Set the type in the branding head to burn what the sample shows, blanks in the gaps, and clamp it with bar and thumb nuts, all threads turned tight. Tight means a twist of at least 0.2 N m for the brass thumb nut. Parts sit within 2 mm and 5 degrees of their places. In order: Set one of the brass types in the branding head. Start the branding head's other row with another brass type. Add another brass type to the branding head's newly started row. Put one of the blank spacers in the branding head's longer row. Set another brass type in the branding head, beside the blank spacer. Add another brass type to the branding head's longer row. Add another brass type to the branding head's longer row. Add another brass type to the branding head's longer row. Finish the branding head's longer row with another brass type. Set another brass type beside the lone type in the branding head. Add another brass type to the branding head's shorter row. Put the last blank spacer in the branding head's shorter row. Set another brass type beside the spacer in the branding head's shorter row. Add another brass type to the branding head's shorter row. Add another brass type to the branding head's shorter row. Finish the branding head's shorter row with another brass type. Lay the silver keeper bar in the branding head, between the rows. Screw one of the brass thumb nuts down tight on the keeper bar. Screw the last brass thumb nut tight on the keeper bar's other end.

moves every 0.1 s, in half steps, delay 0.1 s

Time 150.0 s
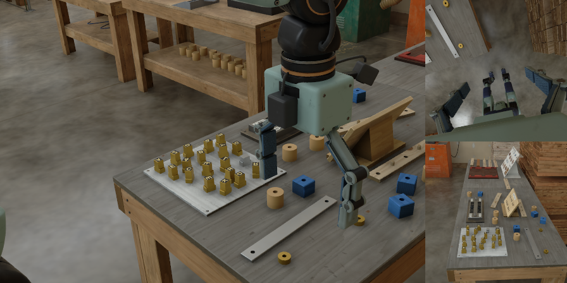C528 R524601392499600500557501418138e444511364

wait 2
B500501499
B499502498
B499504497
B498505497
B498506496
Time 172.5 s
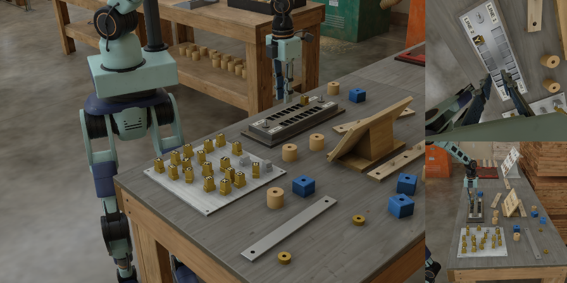C528 R540654604500600500546500411027e471532620

R403500411501536502500
R403500411501534502500
R405500412500534500500
R405500412500536500500e462486483
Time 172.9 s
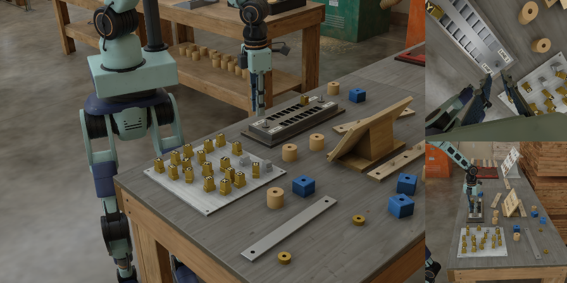C528 R519654585500600500521500402027e460526614

R405498412499536502500
R403500413499534502500
R403500413501534502500
R405500412500534500500
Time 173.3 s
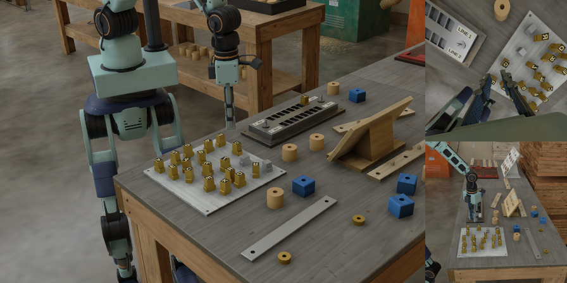C528 R498654565500600500494500400027e452524610

R405500412498534501500
R409506419499528502500
R420514429501522502500
R445526451500512500500
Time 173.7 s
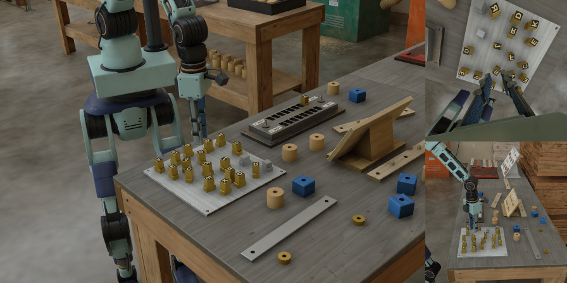C528 R478654547500600500470500404027e445525602

R472534474498504501500
R491524490
R499510496
hold
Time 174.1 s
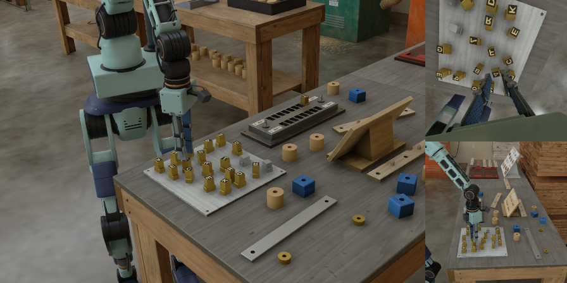C528 R470660540500600500465500406027e444528596

hold
hold
R501512502
R499524504
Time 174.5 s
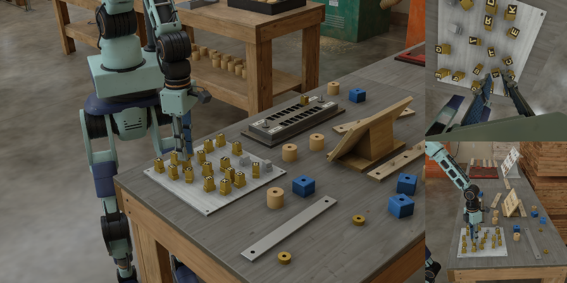C528 R470660540500600500465500406027e444528596

R499528504
R501524502
R500516500
R500508500
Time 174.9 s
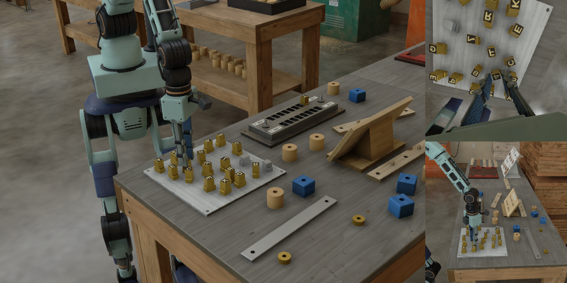C528 R470666541500600500465500406027e445531594

hold
hold
R500500500500500500486
hold
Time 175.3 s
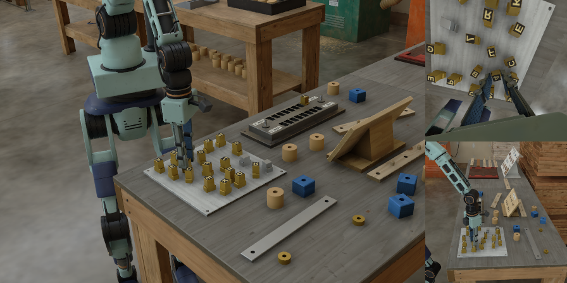C528 R470667541500600500465500406027e445531593

hold
hold
hold
R500500500500500500492
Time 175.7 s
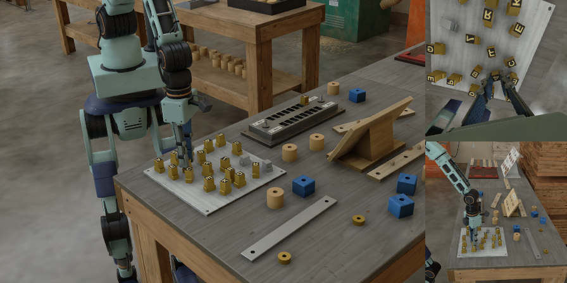C528 R470667541500600500465500406019e445531593

hold
hold
R500490500
R500478500
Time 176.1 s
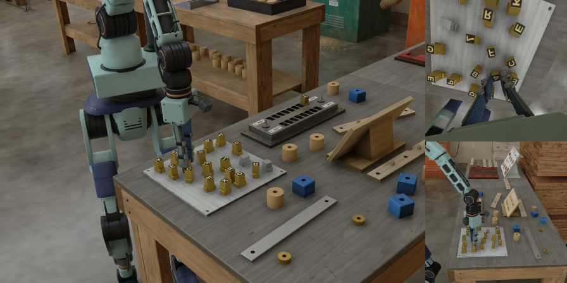C528 R470667541500600500465500406019e445531593

R500458500
R502442501
R520432513500496500500
R541432528500490500500
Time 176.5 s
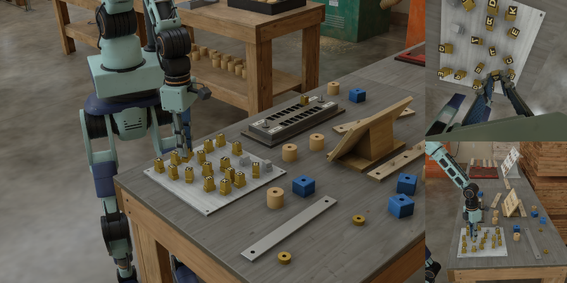C528 R470657541500600500465500406019e443527598

R572454551501482502500
R593480568502472501500
R606496574502468499500
R606498574500468500500
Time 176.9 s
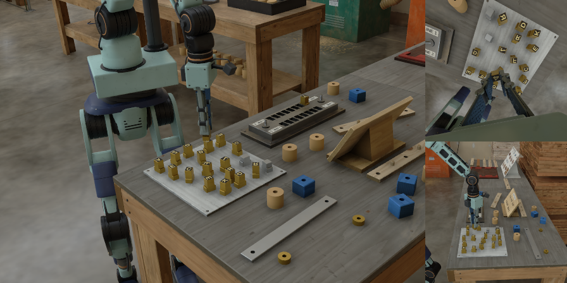C528 R487648553499600500481500402019e445523606

R606498576499466498500
R604498577501466498500e542510524
R603498573501466498500e545514521
R606498576500466500500
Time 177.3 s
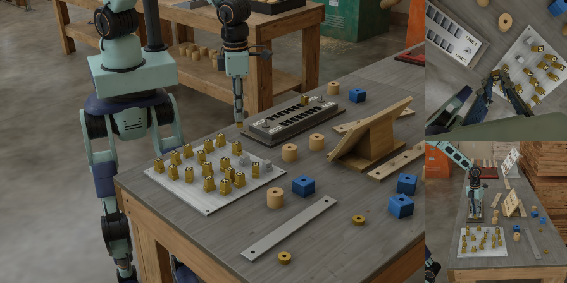C528 R510648569500600500506500400019e454524611

R604500577500466500500
R604500575499466498500
R606498574501466498500
R606498574501468498500
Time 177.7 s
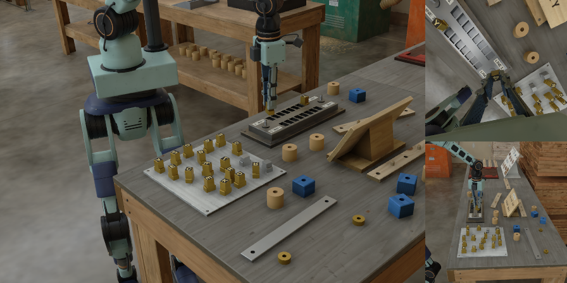C528 R532648585499600500532500405019e465529615

R606498576499468498500
R604500577499466498500
R604502575499468498500
R598504570501474498500
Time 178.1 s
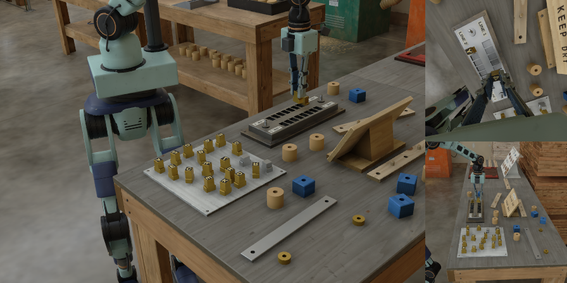C528 R555648602499600500554500416019e477538618

R578516557501484498500
R552530538499492498500
R523536516
R507536504
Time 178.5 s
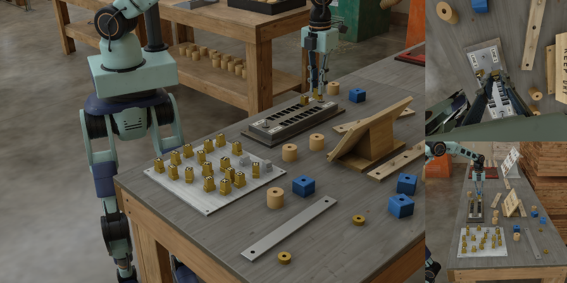C528 R570652613499600500563500423019e489550622

R498530499
R498522499
R499512498
hold
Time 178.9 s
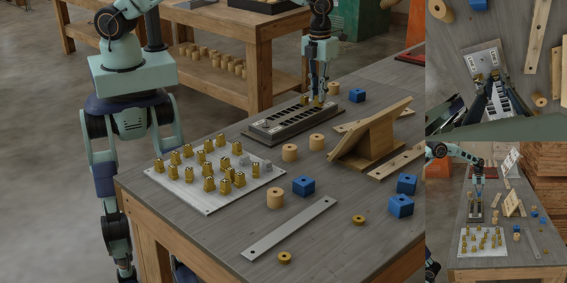C528 R571658613500600500563500422019e491553622

R500500500
R500500500
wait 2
R500502500
R498504501
R498508501
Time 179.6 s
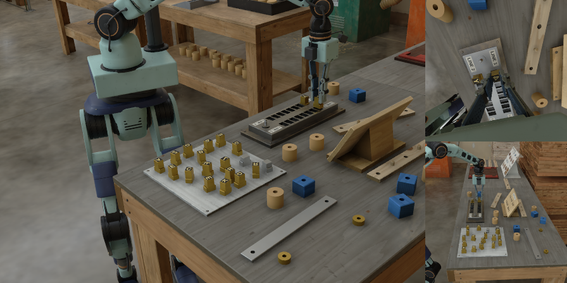C528 R571659612500600500563500422019e491554622

R500508500
R500510500
R500510500
R500508500
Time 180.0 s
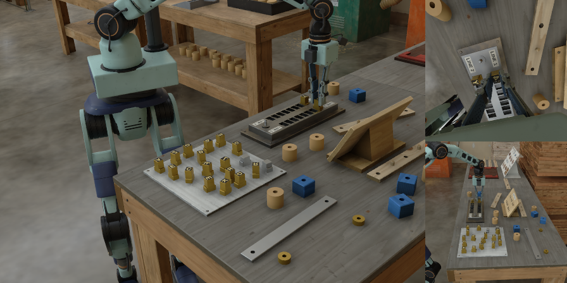C528 R571662612500600500563500422019e491555622

R500508500
hold
hold
R500502500500500500510
R500500500500500500508
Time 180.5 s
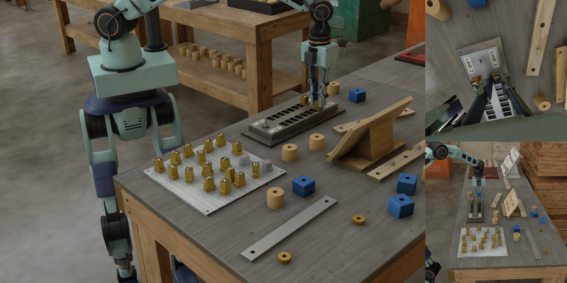C528 R571663612500600500563500422019e492555622

hold
hold
hold
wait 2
R500494500
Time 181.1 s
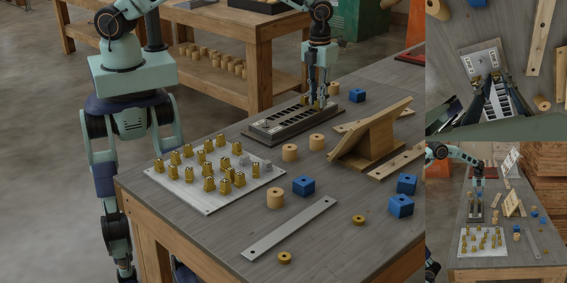C528 R571663612500600500563500422027e492555622

R500484500
R500472500
R493464498
R464466481
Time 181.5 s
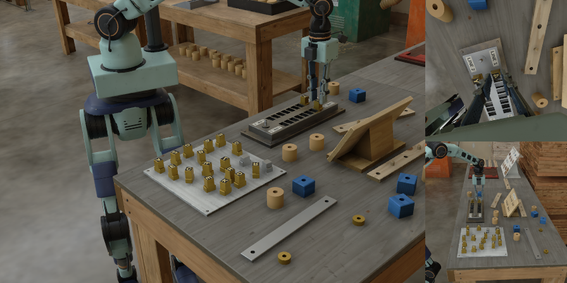C528 R570658612500600500563500422027e491554622

R429474460
R403486444500496500500
R391496437501494502500
R384500434501494502500
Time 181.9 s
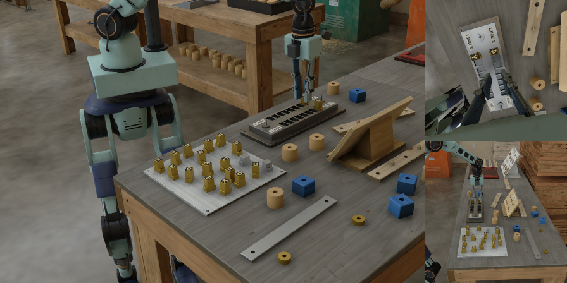C528 R554654603501600499564499423027e481542618

R384500434501496502500
R385498436501496502500e435456483
R385498436501494502500e437462484
R387500436501494502500
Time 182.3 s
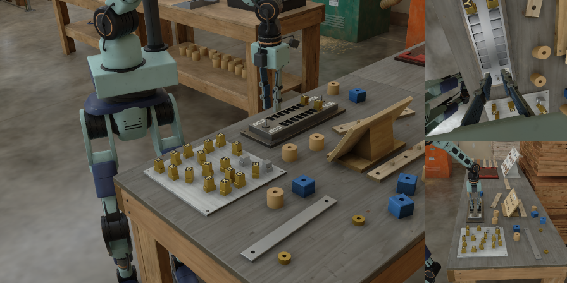C528 R529654589501600500567499426027e465531613

R384500433501496502500
R386500434501496502500
R384500434499494502500
R384500434499494502500
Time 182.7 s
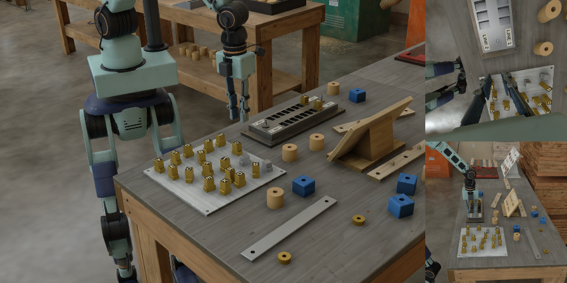C528 R504654575501600500570500429027e451524609

R387498436501494502500
R386500434501494502500
R387502436
R392506439499496502500
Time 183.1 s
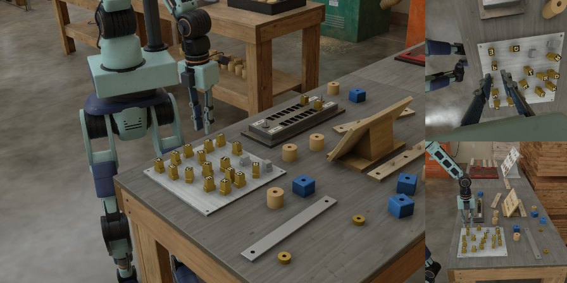C528 R479654561501600500573500432027e438521605

R404512446
R436526464
R466534480500500500500
R488526493e508510485
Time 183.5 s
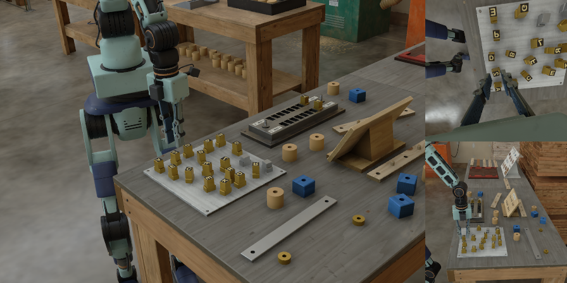C528 R461658551500600500574500433027e430522600

R498510499e512504499
Re507500502
R500500500
hold
